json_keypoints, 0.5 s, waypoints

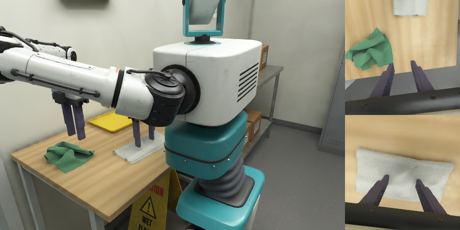R 371 -98 29, 0 0 -100, -13 -99 0, 71. L 447 171 158, 0 0 -100, -100 5 0, 44. Base. Camera -230 632 536, 49 -78 -38, -85 -53 -1
{"right": {"points": [370.5, -97.8, 149.5, 376.8, -52.7, 29.5, 364.6, -143.1, 29.5]}, "left": {"points": [447.5, 171.1, 278.1, 415.4, 172.9, 158.1, 479.4, 169.7, 158.1]}, "base": [0.0, 0.0, 0.000]}

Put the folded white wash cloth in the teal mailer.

{"right": {"points": [370.1, -97.8, 126.9, 376.3, -54.2, 7.0, 364.6, -141.5, 6.9]}, "left": {"points": [447.1, 171.1, 277.9, 415.0, 172.9, 157.9, 479.0, 169.8, 157.9]}, "base": [0.0, -0.1, 0.000]}
